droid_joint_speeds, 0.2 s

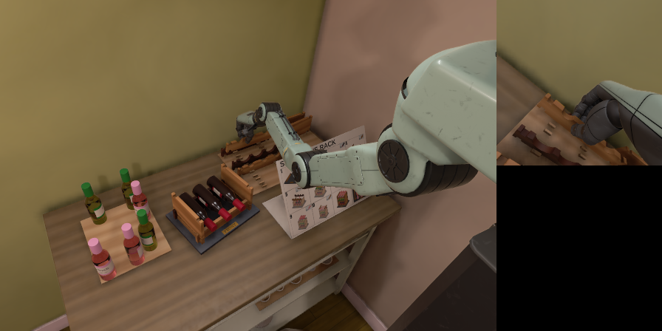R joints 8 37 52 8 -48 -20, 829 -65 113, 8 -7 -99, 99 14 7, 6, tips 20 44 148, 30 69 150, 8 69 150, -13 51 67. Torso joints 824. Base. Camera -141 429 1012, 63 -34 -70, -42 -91 6

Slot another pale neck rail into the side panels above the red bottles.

[-0.09, -0.28, 0.79, -0.08, -0.50, 0.13, 1.00, 0.000, 0.000, 0.000, 0.000, 0.000, 0.000, 0.000, 0.000, 0.000, 0.000, 0.000, 0.000, 0.000, 0.000, 0.000, 0.00]
